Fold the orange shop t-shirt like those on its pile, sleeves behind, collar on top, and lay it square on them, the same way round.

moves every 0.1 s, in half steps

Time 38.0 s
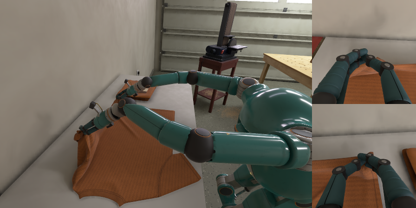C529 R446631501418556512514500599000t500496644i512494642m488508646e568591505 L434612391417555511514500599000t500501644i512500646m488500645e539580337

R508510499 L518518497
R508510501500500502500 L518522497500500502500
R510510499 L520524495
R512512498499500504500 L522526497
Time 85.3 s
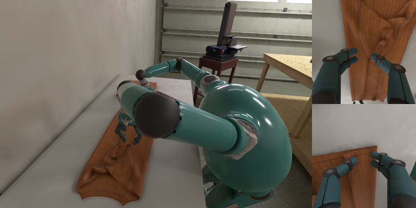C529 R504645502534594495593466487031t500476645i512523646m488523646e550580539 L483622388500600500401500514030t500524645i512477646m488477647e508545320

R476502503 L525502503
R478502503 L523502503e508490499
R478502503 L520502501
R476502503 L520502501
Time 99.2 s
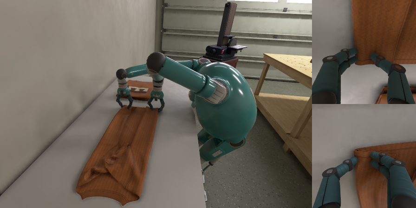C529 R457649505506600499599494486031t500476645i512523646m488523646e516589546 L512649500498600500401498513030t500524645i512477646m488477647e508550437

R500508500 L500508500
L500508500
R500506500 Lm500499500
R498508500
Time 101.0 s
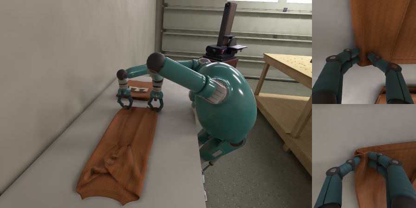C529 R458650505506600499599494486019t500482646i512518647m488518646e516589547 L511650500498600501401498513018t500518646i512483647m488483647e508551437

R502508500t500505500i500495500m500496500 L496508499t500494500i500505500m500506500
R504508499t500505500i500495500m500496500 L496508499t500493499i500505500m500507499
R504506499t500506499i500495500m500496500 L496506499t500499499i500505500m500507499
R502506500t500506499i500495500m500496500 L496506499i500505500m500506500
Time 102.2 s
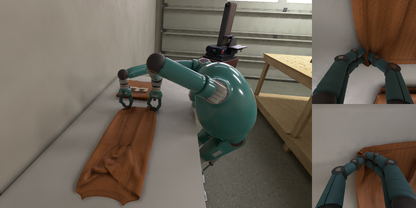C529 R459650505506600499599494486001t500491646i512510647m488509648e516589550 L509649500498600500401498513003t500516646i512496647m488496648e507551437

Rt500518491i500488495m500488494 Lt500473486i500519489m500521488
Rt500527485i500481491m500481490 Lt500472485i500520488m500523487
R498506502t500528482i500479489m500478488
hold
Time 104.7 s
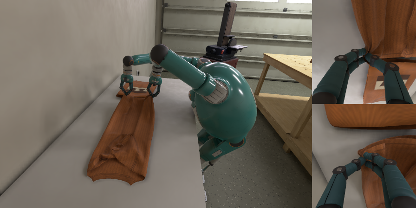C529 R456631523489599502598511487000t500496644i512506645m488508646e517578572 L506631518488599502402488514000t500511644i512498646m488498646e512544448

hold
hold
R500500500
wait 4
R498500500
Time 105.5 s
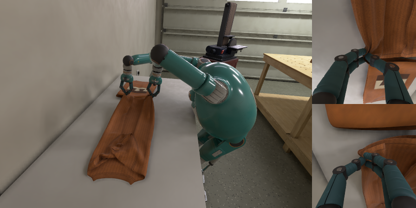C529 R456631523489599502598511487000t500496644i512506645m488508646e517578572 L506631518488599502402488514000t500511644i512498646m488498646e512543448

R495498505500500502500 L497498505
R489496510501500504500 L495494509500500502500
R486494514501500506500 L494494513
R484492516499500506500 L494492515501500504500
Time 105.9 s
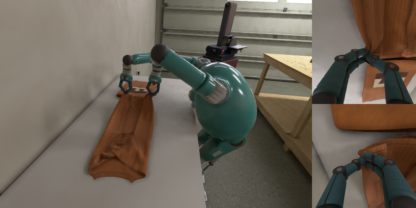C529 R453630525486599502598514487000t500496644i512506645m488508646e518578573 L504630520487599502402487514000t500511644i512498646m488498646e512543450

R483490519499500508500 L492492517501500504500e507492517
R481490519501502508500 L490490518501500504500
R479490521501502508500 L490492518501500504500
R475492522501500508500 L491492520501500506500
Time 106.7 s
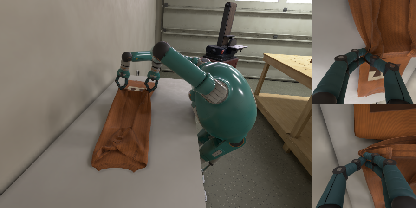C529 R443626535474596503596526487000t500496644i512506645m488508646e519576576 L500625529481598503403480514000t500511644i512498646m488498646e514542457

R477490522501500508500 L491492520501500506500
R481490521501500508500 L491490520
R481490519501500508500 L492490515501500504500
R482492517501500508500 L492494513501500504500
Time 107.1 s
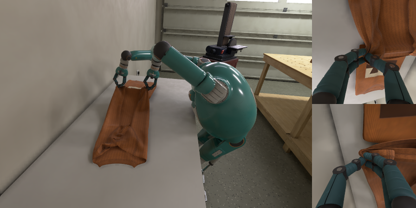C529 R439624539469595504594531487000t500496644i512506645m488508646e519576577 L498624532478597503404477514000t500511644i512498646m488498646e515542460

R486494514501500506500 L494494513
R488496512501502504500 L496494511500500502500
hold
R498498500500500502500 L498500502
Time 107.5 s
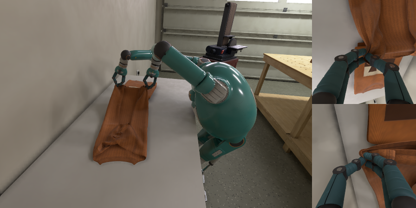C529 R436623541466594505593534486000t500496644i512506645m488508646e519575578 L497623534476597503404476514000t500511644i512498646m488498646e515542462

hold
hold
hold
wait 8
B500497500
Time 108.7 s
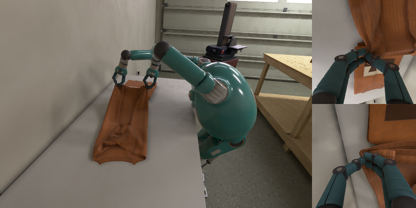C529 R436623541466594505593535486000t500496644i512506645m488508646e519575578 L497623535476597503404476514000t500511644i512498646m488498646e515542462

B500493500
B500488500
B500483500
B500479501
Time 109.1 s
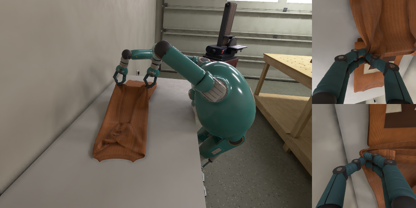C529 R437623547466594505593535486000t500496644i512506645m488508646e520575583 L497623540476597503404476514000t500511644i512498646m488498646e516542467

B500476501
B500472500
B501469500
B501466501
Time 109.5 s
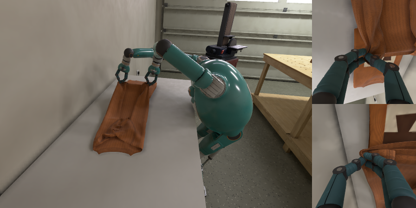C529 R439623559466594505593535487000t500496644i512506645m488508646e521575595 L499623553476597503404476513000t500511644i512498646m488498646e518542478

L500500502 B500465501
B500464500
B500463500
B500463501
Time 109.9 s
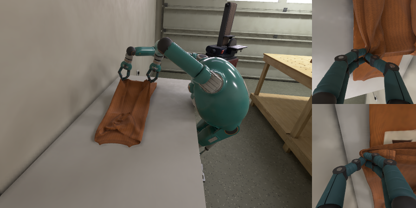C529 R440623573466594505593535487000t500496644i512506645m488508646e523575610 L501623567476597503404476513000t500511644i512498646m488498646e520542494

B500464501
B501465501
B501467500
B500470500
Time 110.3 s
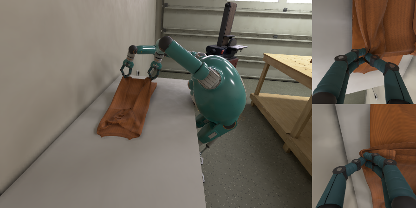C529 R442623590466594504593535487000t500496644i512506645m488508646e525575625 L503623583476597503404476513000t500511644i512498646m488498646e522542509

B500472501
B500475501
B500479500
B500484500
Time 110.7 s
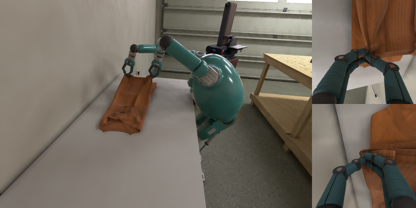C529 R444623600466594504593535487000t500496644i512506645m488508646e526575636 L504623594476597503404476513000t500511644i512498646m488498646e523542520

B500488500
B500493500
hold
hold
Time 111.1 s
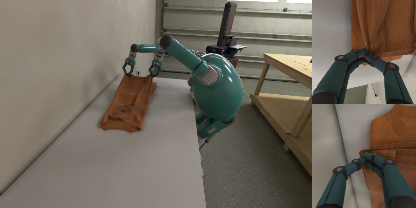C529 R444623602466594504593535487000t500496644i512506645m488508646e527575640 L505623596476597503404476513000t500511644i512498646m488498646e524542524

hold
hold
hold
hold
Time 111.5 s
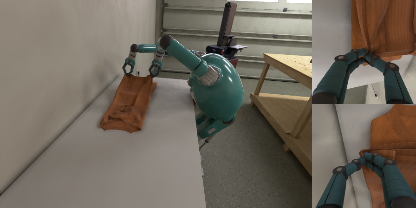C529 R444623602466594504593535487000t500496644i512506645m488508646e527575640 L505623596476597503404476513000t500511644i512498646m488498646e524542523

hold
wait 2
R501506506500500498500 L501506506500500498500
R503512510 L503512510499500496500
R504518516499500496500 L504518514499500496500
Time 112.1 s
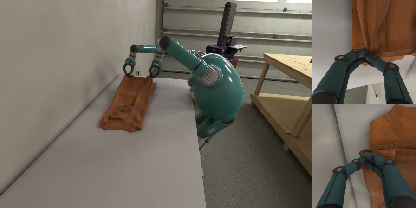C529 R444624603467594504593534487000t500496644i512506645m488508646e527576640 L505624597478597503403477513000t500511644i512498646m488498646e523543525

R504520518499500496500 L504520518499500496500
R505524520499500496500 L505522520499500494500
R505524520499500494500 L505524520499500492500
R505524520499500494500 L505524520499500494500
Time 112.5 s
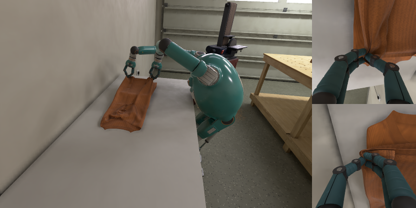C529 R446629607471596504595530487000t500496644i512506645m488508646e527578643 L506630601482598502402482513000t500511644i512498646m488498646e522547529

R505524520499500494500 L505526520499502494500
R505524520499500494500 L505522520501502494500
R504522518 L504520518501500494500
R504518514499500496500 L504518514499500494500
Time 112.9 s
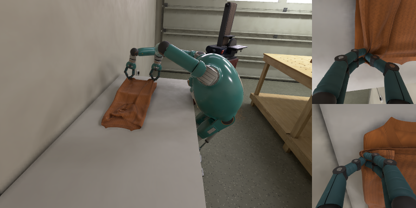C529 R447634611474597503596526487000t500496644i512506645m488508646e528581645 L507634605487599502402487513000t500511644i512498646m488498646e521552533

R504514514 L504516512499500496500
R501512510499500496500 L501514510499500496500
R501512508 L501512508499500496500
R501512506499500496500 L503512508499500496500
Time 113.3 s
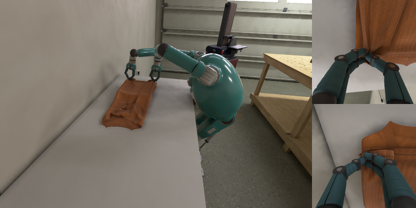C529 R447637613477597503596524487000t500496644i512506645m488508646e528582645 L508637607490599502401490514000t500511644i512498646m488498646e521556536

R503512508 L503512506499500496500
R503512506500500498500 L501512506499500496500
R501512508501500496500 L501512508499500496500
R501514508 L503512508499500494500
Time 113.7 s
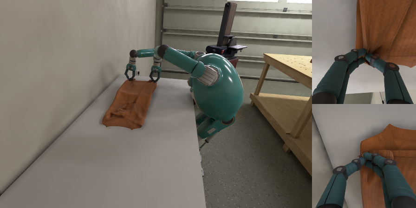C529 R448639614479598503597521487000t500496644i512506645m488508646e528583645 L508640608493600501401493514000t500511644i512498646m488498646e521559537

R501514508499500496500 L503512508
hold
hold
R501510504
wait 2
R501504506 L503504504
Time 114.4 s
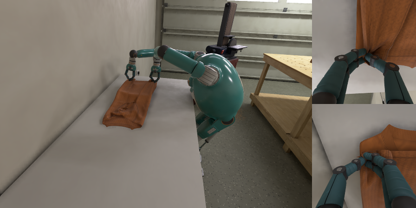C529 R448640615480598502597520487000t500496644i512506645m488507646e527584645 L508640609494600501401494513000t500511644i512498646m488498646e521560538

R501500508 L503500506
R501496508 L501496506
R501492506 L501494504
hold
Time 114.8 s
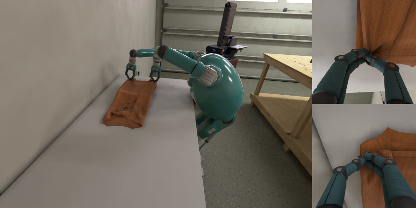C529 R448639616481598503597519487000t500496644i512506645m488508646e528583645 L508639610494600501401494514000t500511644i512498646m488498646e521559538

hold
L500498500
L500498500500500498500
hold
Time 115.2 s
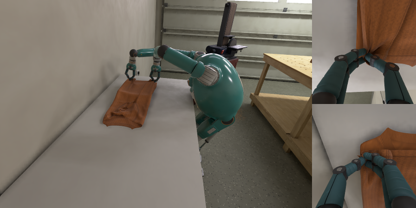C529 R448639616481598503597520487000t500496644i512506645m488508646e528583645 L508639610495600501401495514000t500511644i512498646m488498646e521559538

hold
R498500500t500524484i500483491 Lt500476486m500521488
Rt500515490i500490494m500487493 L502502502t500484491i500510493m500512492
R496498501t500497498i500504499m500502498 L504502499t500499498i500494499m500495498
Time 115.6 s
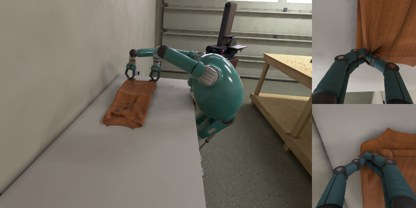C529 R448639616481598503597520487000t500496644i512506645m488508646e528583645 L508639610495600501401495514000t500511644i512498646m488498646e521560538

Rt500484501i500514501m500512500 L504500499t500510501i500482501m500482500
R498500500t500481502i500515502m500514501 Lt500513502i500481502m500481501
R498500500t500483502i500513502m500513501 L504500499t500514502i500484501m500483501
R496500501t500493501i500506501m500506501 Lt500507501i500493500m500492500
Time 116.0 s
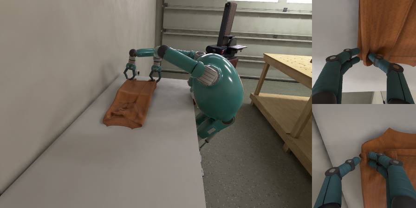C529 R447638616481598503597520487023t500479645i512519646m488519646e527583644 L509639610495600501401495514024t500522645i512481647m488481647e521559538

L502500500t500501500i500498500m500498500
R498500500t500501500 L502500500
R498498500 L502498500t500498500
R498492500 L502492500i500501500
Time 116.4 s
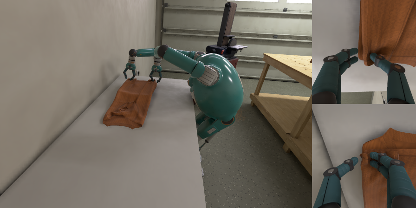C529 R447638616481598503597520487027t500477646i512521646m488522647e527583644 L510639610495600501401495514028t500523645i512478647m488478646e521559538

R500484500m500499500 L502484500
R500474500 L500474500
R500468500 L500470500
R500478500 L500480500
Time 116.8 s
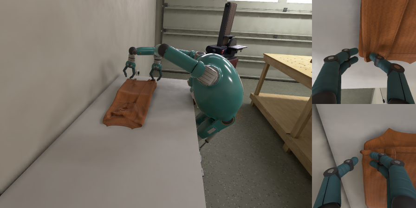C529 R446634616480598503597520487026t500478646i512521646m488521647e527580643 L510634610495600501401495514026t500522645i512479647m488479647e522556538

hold
hold
L500500500
hold
R501494494502494502500 L499492494500508502500
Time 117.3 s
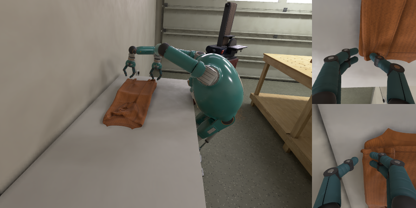C529 R446632616481598503597520487026t500478646i512521646m488521647e527580643 L510633610495600501401495514026t500522645i512479647m488479647e522556537

R501486490505486503500 L499486490498516502500
R500480486506480503500 L496480484498520502500
R500478484508476503500 L496476482498524502500
R501476480508474503500 L495474480497528505500
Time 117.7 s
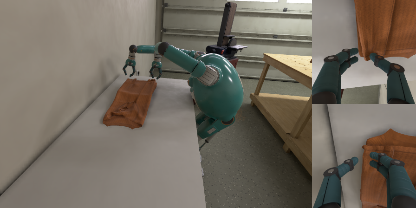C529 R446628614478597504597522501026t500478646i512521646m488521647e527578643 L509629607493600501404493528026t500522645i512479647m488479647e521554534

R501472480508472503500 L495472478497530505500
R501470478509470505500 L497470476496532503500
R501470478511468505500 L496468474496532503500
R501468478511468505500 L494468475497532505500
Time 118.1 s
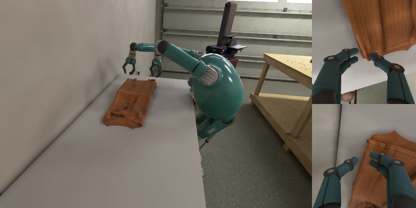C529 R447622609474596506594524525026t500478646i512521646m488521647e527574641 L508622601490600500414492550026t500522645i512479647m488479647e521550528

R501468478509468505500 L495466477499534504500
R501472478509468505500 L497468476497532505500
R499472480508470503500 L497472476497530505500e503482475
R499474480508472503500 L495474480496528503500e503484475
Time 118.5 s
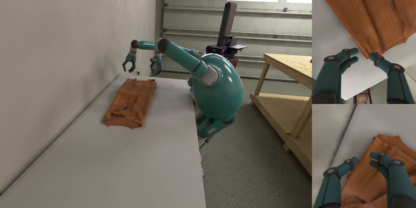C529 R447616605469595505585525546026t500478646i512521646m488521647e528571640 L507616597487599501427490568026t500522645i512479647m488479647e521546522

R500476484508476503500 L496476482498526502500e501488478
R500478486506480503500 L498478484498522502500
R500484488505484503500 L498484486498516502500
R501492494502490502500 L497490492498510500500
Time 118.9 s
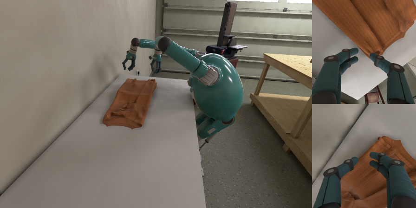C529 R447611601466594505575524562026t500478646i512521646m488521647e528569639 L506611593485599502442489581026t500522645i512479647m488479647e521544517

hold
L500502500500500500500
R500500500
L500500500
